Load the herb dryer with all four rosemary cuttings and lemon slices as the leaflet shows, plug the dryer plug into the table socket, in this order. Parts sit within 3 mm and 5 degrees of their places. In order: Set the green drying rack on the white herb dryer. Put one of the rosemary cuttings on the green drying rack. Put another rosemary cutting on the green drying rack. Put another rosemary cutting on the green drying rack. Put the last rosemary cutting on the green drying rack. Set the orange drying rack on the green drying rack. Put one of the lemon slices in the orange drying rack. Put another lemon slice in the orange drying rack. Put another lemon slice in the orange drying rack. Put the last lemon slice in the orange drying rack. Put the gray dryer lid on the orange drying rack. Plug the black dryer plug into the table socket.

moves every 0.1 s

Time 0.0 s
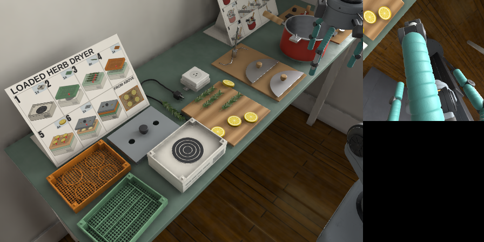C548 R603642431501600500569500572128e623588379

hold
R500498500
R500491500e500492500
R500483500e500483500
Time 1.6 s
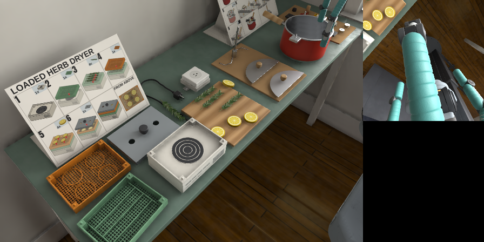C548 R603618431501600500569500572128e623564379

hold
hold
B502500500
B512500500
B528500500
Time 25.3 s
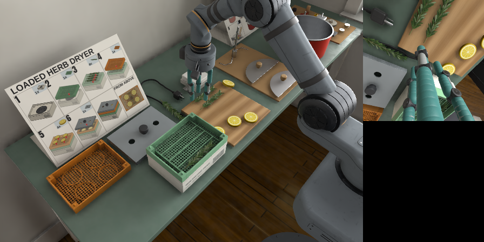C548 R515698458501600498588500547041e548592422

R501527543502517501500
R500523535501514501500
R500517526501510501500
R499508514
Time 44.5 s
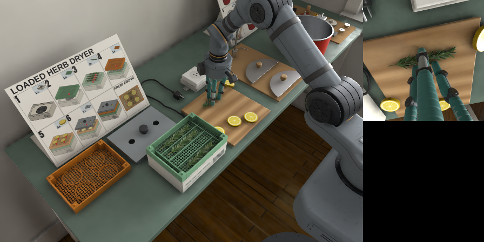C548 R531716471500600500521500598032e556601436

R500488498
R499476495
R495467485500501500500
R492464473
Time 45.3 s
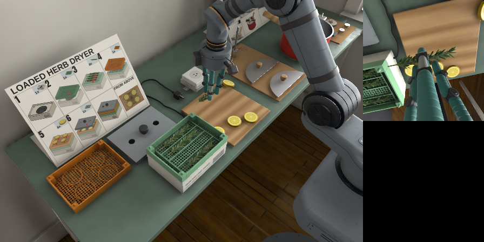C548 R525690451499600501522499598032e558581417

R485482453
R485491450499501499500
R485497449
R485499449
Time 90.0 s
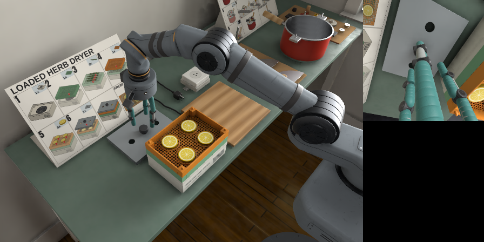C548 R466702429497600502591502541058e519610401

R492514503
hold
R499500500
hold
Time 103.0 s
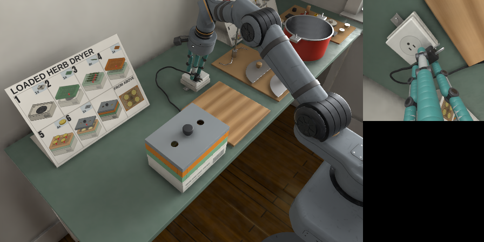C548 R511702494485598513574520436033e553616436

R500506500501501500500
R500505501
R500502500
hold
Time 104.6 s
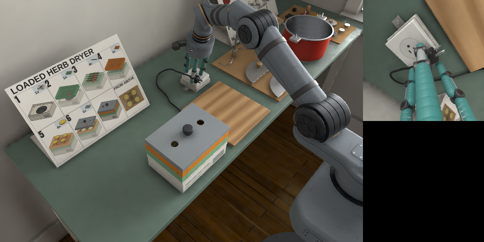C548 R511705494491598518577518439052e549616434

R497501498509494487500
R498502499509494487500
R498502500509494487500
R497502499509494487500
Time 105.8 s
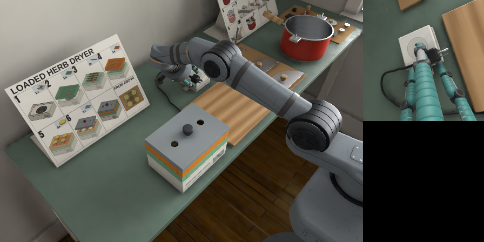C548 R508708493535574557591488460052e525631417

hold
hold
hold
R500501500500500500478
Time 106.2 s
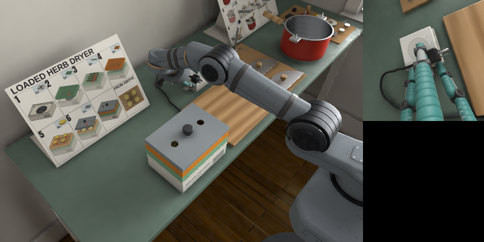C548 R508708493536572559591487460052e524632416

hold
hold
hold
hold
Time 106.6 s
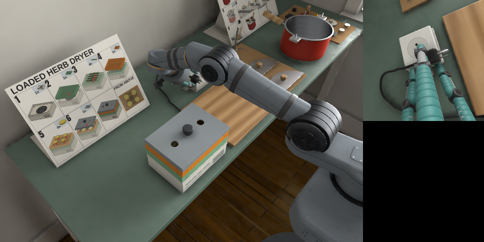C548 R508709493536572559591487460046e524632416

hold
hold
hold
hold
hold
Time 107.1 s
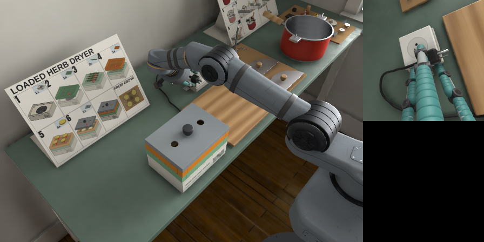C548 R508709493536572559591487460045e524632416

hold
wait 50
R501492499497498501500
R502484497493495503500
R504482493488492507500
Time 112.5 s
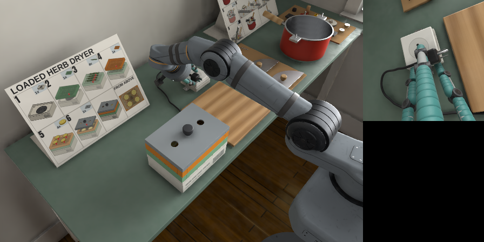C548 R508705493533576557592487464045e527625416

R504485489483490510500
R505485488481489510500
R505485487481489510500
R503486488480488511500
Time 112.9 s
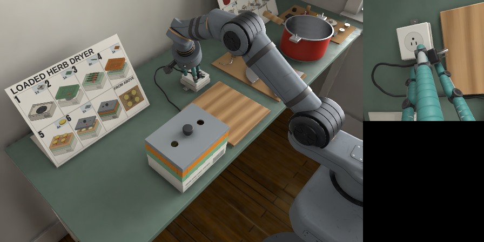C548 R510698488513591539598494481045e540608420

R501488489480488511500
R500491492481488512500
R498495494484489514500
R495497496492490518500
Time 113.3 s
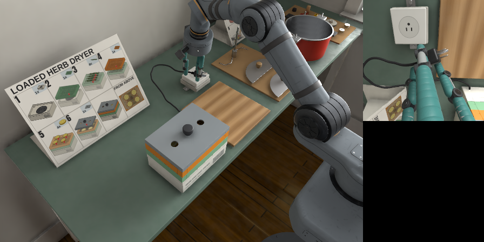C548 R511694484492599515600509498045e552605428

R494498498499493522500
R494499500502495524500
R494500502503495524500
R494502503503496523500
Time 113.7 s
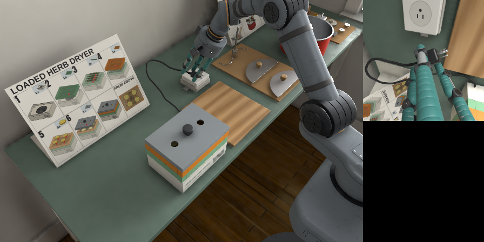C548 R508694484459590514591541508045e565597430

R495502504502496522500
R494503504502496522500
R493504506503495523500
R493504507504495524500
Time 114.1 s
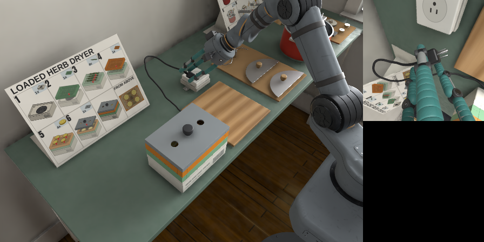C548 R505696485432572514573566515045e575601438

R493503507504496525500
R493504507504496524500
R494504506504496523500
R495505505503497520500
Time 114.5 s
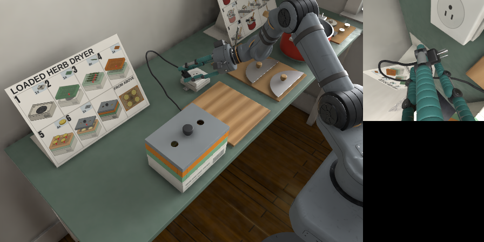C548 R503698488411544512546586523045e581615449

R497507504502498514500
R499510504501499507500
R501513503
R502512502500500501500
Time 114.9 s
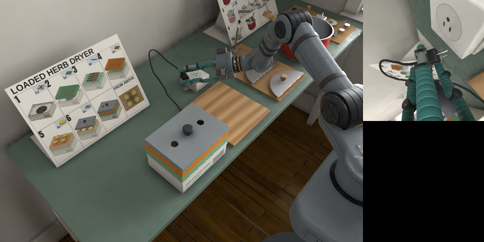C548 R502702490406532511534591525045e582627454

hold
hold
hold
hold
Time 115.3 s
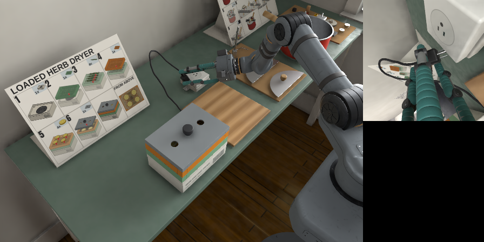C548 R502704490406531511533591526045e582628455

hold
R502501501499499501500
R504502502498498501500
R506500503
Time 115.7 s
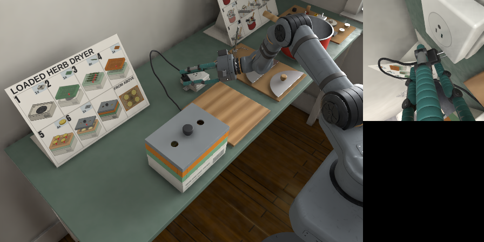C548 R503704490405531509532592524045e583630455

R506498502
R507498502500500500500
R509498503
R510498504
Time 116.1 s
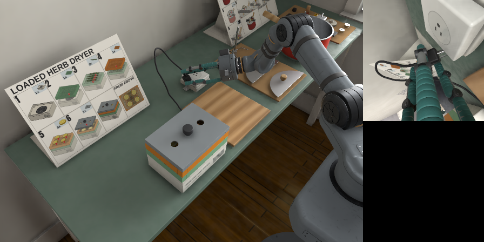C548 R505703490405530507531592524045e585630456

R511498505
R511498505
R511498506
R509499506
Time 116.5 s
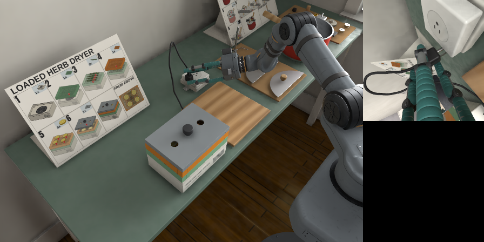C548 R507702490405530507531592523045e587629456

hold
hold
hold
R501496501500501500500
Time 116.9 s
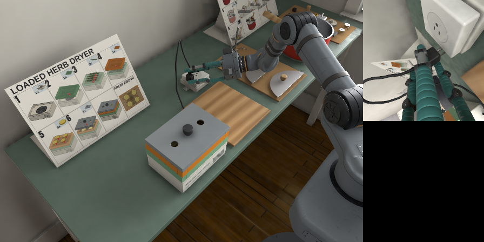C548 R508702490405530507531592523044e587629456

R500491499499500500500
R501485502
R504483508501500499500
R509491517501501498500
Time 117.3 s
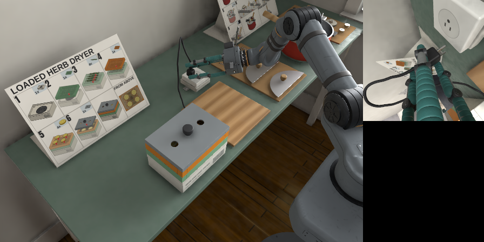C548 R509696492405531508532592523044e588624455

R512499523500502498500
R512503523500502498500
R510503519501502498500
R506501511
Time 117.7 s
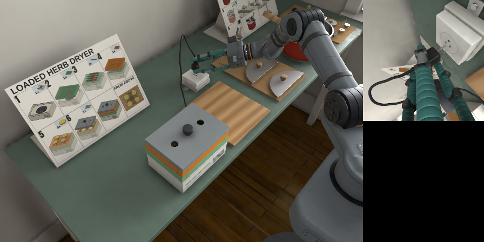C548 R514697501407534510536591523044e592626457

hold
hold
R499500500
hold
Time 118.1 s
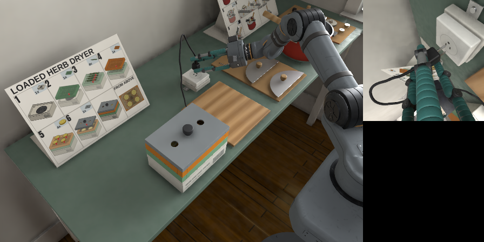C548 R514697502407534511536591523044e592626457

hold
hold
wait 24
R500501500500501502500
R501502500500503504500
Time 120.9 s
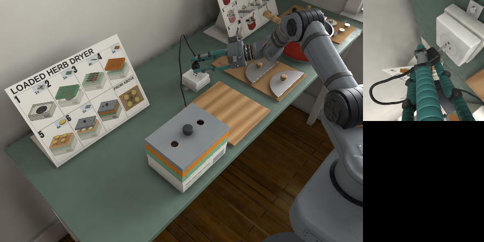C548 R514698502406532512534591522044e592627457

R501502500500502504500
hold
R500500500500500500500
hold
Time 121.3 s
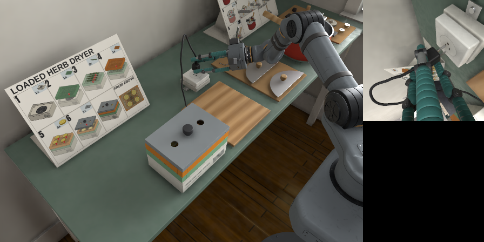C548 R514698502406530513532592522044e593628458

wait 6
R500501500
R500502500
R500503500
R500504500
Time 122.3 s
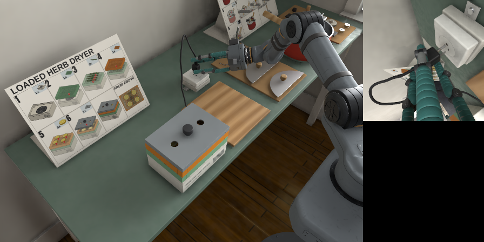C548 R514699502406530513533592522044e592629458

R500505500
R500505500
R500504500
R500505500
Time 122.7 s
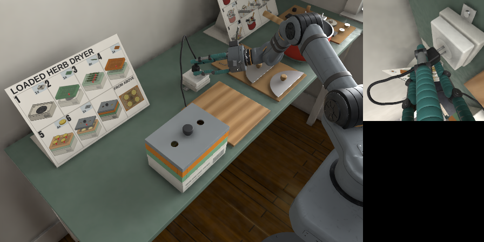C548 R514701502406530513532592522044e592630458

R500505500
hold
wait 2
R500502500
R500504500
